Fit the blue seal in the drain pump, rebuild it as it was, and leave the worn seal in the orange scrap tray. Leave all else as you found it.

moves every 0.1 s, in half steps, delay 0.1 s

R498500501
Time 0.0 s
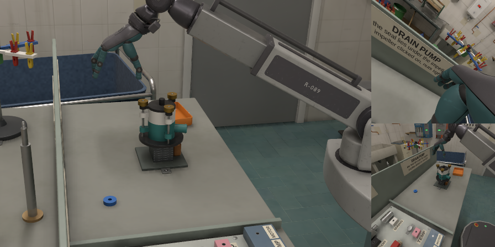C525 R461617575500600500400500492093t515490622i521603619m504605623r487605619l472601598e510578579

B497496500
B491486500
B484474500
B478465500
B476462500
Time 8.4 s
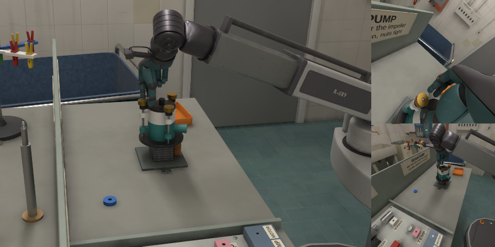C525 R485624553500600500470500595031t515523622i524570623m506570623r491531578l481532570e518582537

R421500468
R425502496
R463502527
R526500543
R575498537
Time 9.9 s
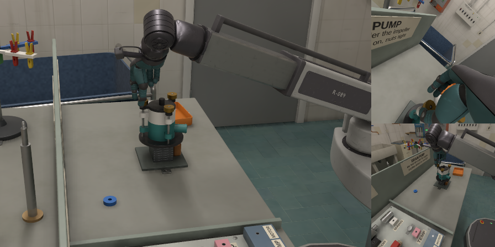C525 R481624553500600500470501595035t519520623i524570623m506570623r491531578l481532570e514582537

R469500460
R420500466t500501500
R425502496
R463502527
R527500545
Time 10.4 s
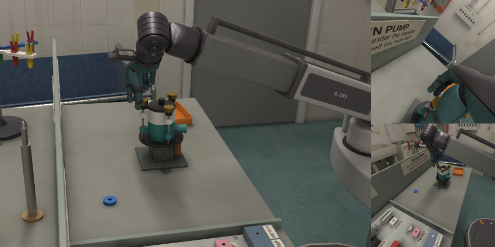C525 R474624547501600500470500595030t515525622i524570623m506571623r491531578l481532570e507582531

R574498539
R562498514
R520500491
R494500485
R494500494
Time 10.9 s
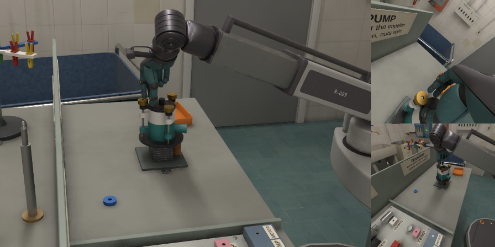C525 R484624552500600500470500595030t515525622i524570623m506570623r491531578l481532570e517582536

hold
hold
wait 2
R497500504
hold
R497500504
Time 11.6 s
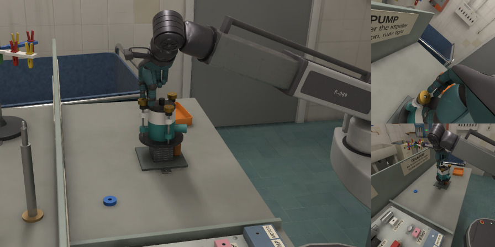C525 R483624551500600500470500595029t515525622i524570623m506570623r491531578l481532570e516582535

hold
hold
R510500492
R511500483
R469500476
R423500476
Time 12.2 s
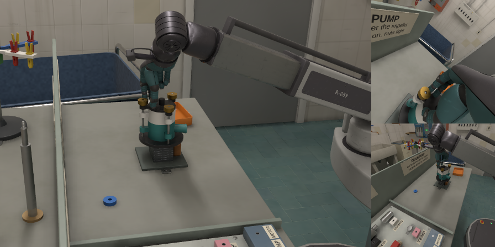C525 R484623549500600500470500595031t515525622i524572623m506570623r491531578l481532570e518582534

R428502501
R469502531
R531500544
R578498535
R570498503
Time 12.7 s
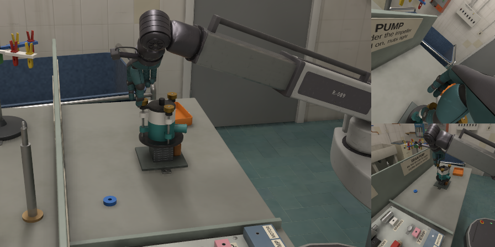C525 R478624553500600500470501595033t521522623i524570623m506570623r491531578l481532570e509582536

R529500473t494506499
R462500459
R419500469
R427502499
R467502532t501499500
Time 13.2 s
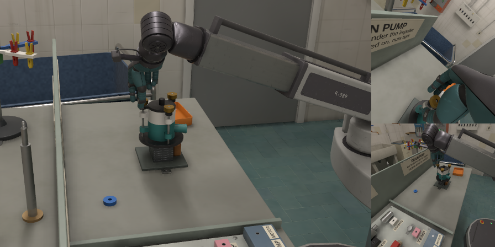C525 R475624547501600500470500595030t514526622i524570623m506572623r491531578l481532570e510582531

R532498546
R578498535
R569500501
R529500473t493506499
R465500460t498503499
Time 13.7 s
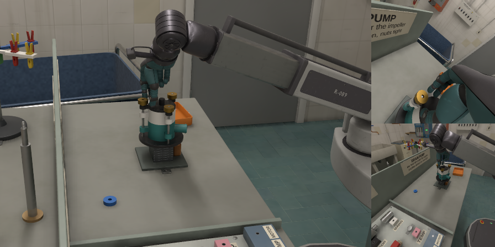C525 R485624552500600500470500595031t516523622i524570623m506570623r491531578l481532570e518582537

R419500469
R427502499
R467500532
R532498546t500499500
R578498535
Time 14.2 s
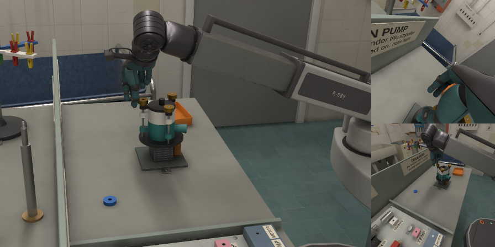C525 R474624551501600500470500595029t515526622i524570623m506570623r491531578l481532570e506582533

R569500501
R529500473t494506499
R465500460
R419500469t500501500
R427502499
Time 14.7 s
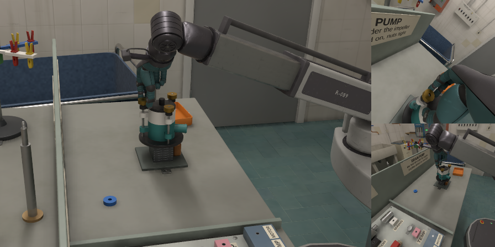C525 R480623548500600500470500595032t514525622i524572623m506572623r491531578l481532570e515582533

R467502532
R532500546
R578498535
R570498503
R530500475t494506499
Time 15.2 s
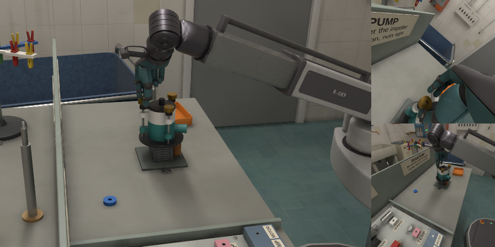C525 R483623553500600500470500595033t517521623i524570623m506570623r491531578l481532570e514582537

R464500458
R418500467t500501500
R427502499
R467502532
R532500546
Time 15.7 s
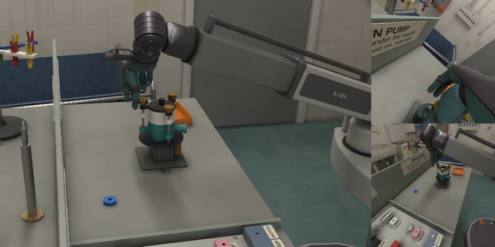C525 R473624549501600500470500595030t515525622i524570623m506570623r491531578l481532570e507582531

R577498536
R559498511
R516500491t494506499
R481500481t499502500
R470500487
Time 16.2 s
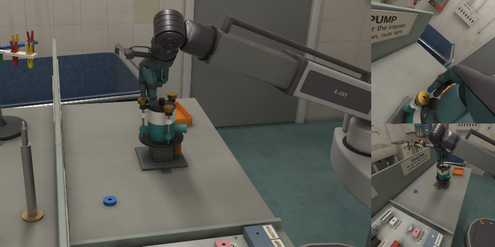C525 R483623552500600500470500595030t515525622i524570623m506570623r491531578l481532570e517582536

R479500495
hold
hold
Rt500504500i500495500m500496500
Rt500506500i500494500m500495500
Ri500493500m500495500
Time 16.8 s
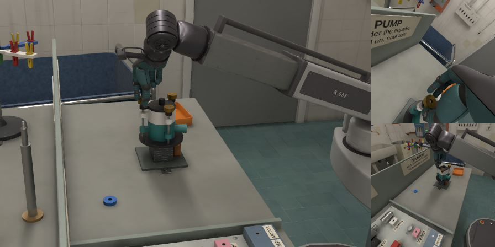C525 R480623550500600500470500595026t515526622i524568623m506568623r491531578l481532570e513582534

Rt500500499i500493499m500495500
Ri500494499m500495500
Ri500498500m500495500
Rm500495500
R498500501t501506499i499498500m500498499l501500500
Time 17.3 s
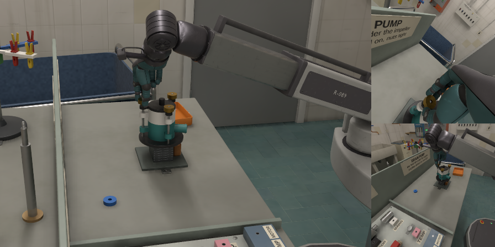C525 R480623551500600500470500595020t514526622i524561622m506562623r491531578l481532570e513582534

Rt501513497i499494499m500496498r500499497l501500498
Rt502516496i499493498m499495497r500499496l502499496
R498498501500492500500t501514496m499494497r500499496
R499496503500478500500t501514496i499492498m499492497r500499496l502500496
R499494503500450500500i498492498r500499496l502500496
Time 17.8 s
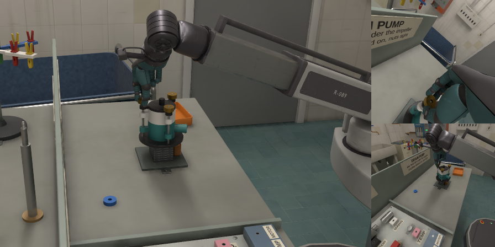C525 R480623550500600500466500594017t514528622i524560622m506562623r492530575l483531567e513582534

R499496503498420501500t502514496r500499496
R499498503498424501500t502516495i498492498m500492497r500499496l501499496
R499498503501458502500t502518494m500491496r500499496l500499496
Rt502520493i498491497r500499496
Rr500499496l500500497
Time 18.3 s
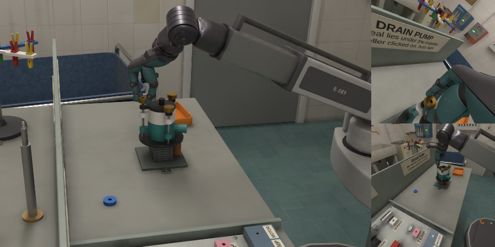C525 R479623550500600501425500566017t515528622i524559622m506561623r492529569l483530560e524582543

Rr500500496
R499492503t501517494r500500496l501501498
R499474503t501516495i499492498m500492497
R496468509t501515495r500500497
R489476522497502499500i499493498m500493497
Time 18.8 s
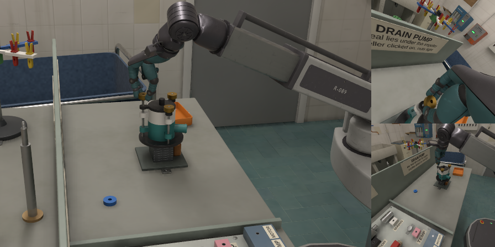C525 R479619551500600500425500566017t514528622i524559622m506561623r492528565l483531557e524580543

R478496539t501514496
R467520557500504500500
R460542568
R456556574500504500500i499494498
R455564577500504500500t501514496
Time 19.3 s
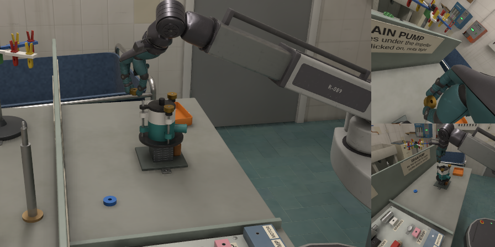C525 R472623564500600500427501568017t514528622i524559622m507561623r492528564l483531556e518581552

R455568577501504502500
R458572573501506502500i499494499
R460574572
R459576570500504500500
R461578567500506500500
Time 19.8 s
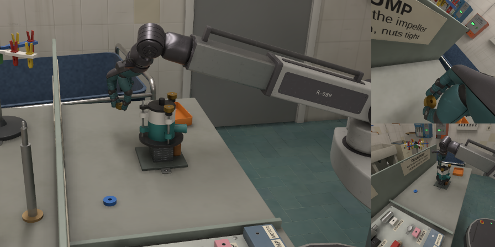C525 R461643583501600500430501571017t514528622i524559622m507561623r492528564l483531556e507597568

R466576559
R472570549501504502500
R482556533
R491542516
R497526506t501507498i499497499m500496498r500500499
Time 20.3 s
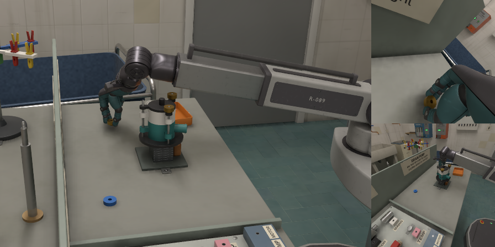C525 R453661596500600500432501573017t514528622i524559622m507561623r492528564l483531556e499613580

R498512501500502500500t501500500i500501500m500501500r500500501
Rt500499500r499500500
R500502500i500501500m500501500r500500499
Rt500499500i500501500m500501500r500500499
Rt500499500i500501500m500502500
Rt500495500i500505501m500506500r500500501l500500501
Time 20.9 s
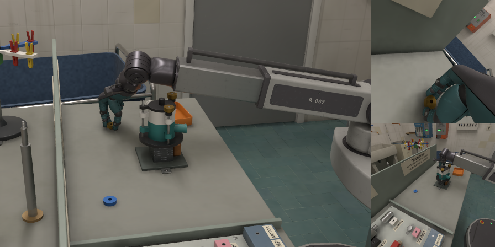C525 R453663596500600500433500574020t514526622i524561623m507563623r492528565l484531557e499616580

R498500501t500491500i500512501m500512500r500500504l499500502
Rt501488500i500513501m500514500r499502509l499500508
Rt501491500i499509500l500499508
Rt501499500m499504500r499502508l500501509
Rt500504500m500498500r500501503l500501504
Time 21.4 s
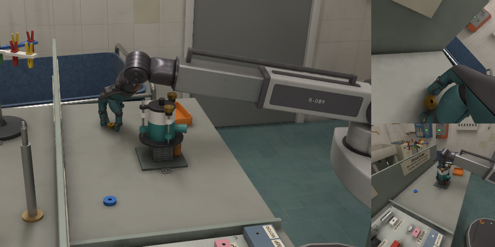C525 R453663596500600500433500574044t515516622i524573624m507577623r492530572l483531563e499616580

Rt500505500r500501503l500501503
R500490500t500501500i500496500r500501502l500501504
R500476500500498500500t500503500m500495500
R509458495500496500500t500505500
R520440487500494500500
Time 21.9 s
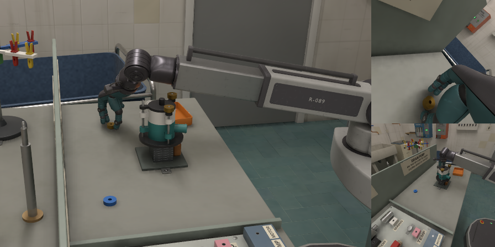C525 R453661596500600500432500574039t515519622i523572623m507574623r492531578l482532569e499614580

R535428476500490500500t500501500m499500500
R545426466500488500500t501504499i500497499m500497499r500499498
R554426461500488500500t500502500i501500500m500499500r500500499
R558428459500490500500
R560432456499488498500i500501500
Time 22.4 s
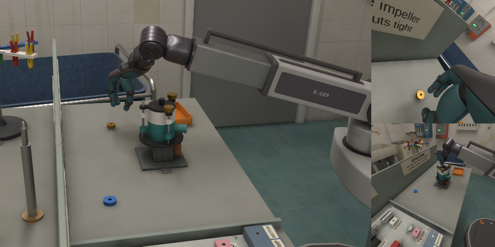C525 R463642589500600500426500567029t515525622i523569623m506569622r492531578l482532570e510599576

R559436454499488498500
R562438455499488498500
R565440453499490498500
R567444452500490500500
R566450450500488500500
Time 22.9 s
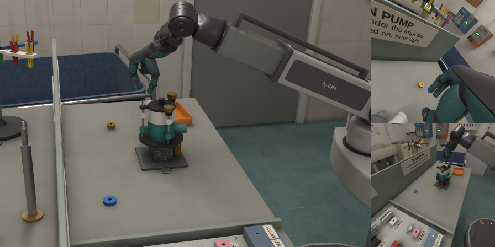C525 R480625576500600500419500559029t515525622i523570623m506570623r491532578l482532570e527584567

R562462455499488498500
R555476459499492498500
R540494469499494498500
R524512482
R511516494499496498500
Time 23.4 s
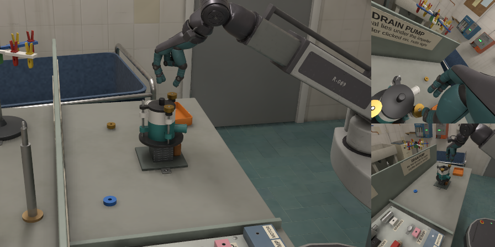C525 R496616565500600500415500552029t515525622i523570623m506570623r491532578l482532570e543578560

R502510499
hold
hold
hold
R497506499
